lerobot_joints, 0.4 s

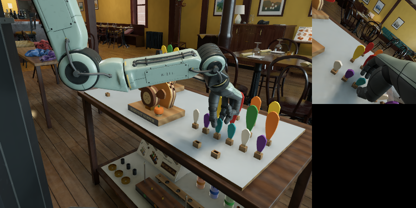R joints -6 7 93 22 -70 -38, 583 140 87, 0 0 -100, 75 67 0, 38, tips 19 28 148, 30 85 150, 8 85 150, -13 48 80. Torso joints 698. Base. Camera 370 -538 420, -2 93 -38, 100 2 1
{"j1.pos": -5.9, "j2.pos": 6.7, "j3.pos": 93.5, "j4.pos": 22.1, "j5.pos": -70.3, "j6.pos": -37.8, "grip.pos": 33, "thumb_x.pos": 19.3, "thumb_y.pos": 27.8, "thumb_z.pos": 148.1, "index_x.pos": 30.5, "index_y.pos": 84.6, "index_z.pos": 149.7, "middle_x.pos": 7.7, "middle_y.pos": 84.7, "middle_z.pos": 149.8, "ring_x.pos": -13.5, "ring_y.pos": 48.5, "ring_z.pos": 79.7, "t1.pos": 698.1, "forward.pos": 0.0, "left.pos": 0.0, "turn_left.pos": 0.0}

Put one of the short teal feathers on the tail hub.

{"j1.pos": -6.3, "j2.pos": 6.7, "j3.pos": 93.1, "j4.pos": 21.9, "j5.pos": -69.5, "j6.pos": -37.7, "grip.pos": 31, "thumb_x.pos": 19.4, "thumb_y.pos": 29.4, "thumb_z.pos": 148.1, "index_x.pos": 30.4, "index_y.pos": 82.6, "index_z.pos": 149.7, "middle_x.pos": 7.7, "middle_y.pos": 81.7, "middle_z.pos": 149.8, "ring_x.pos": -13.5, "ring_y.pos": 48.3, "ring_z.pos": 79.1, "t1.pos": 698.1, "forward.pos": 0.0, "left.pos": 0.0, "turn_left.pos": 0.0}
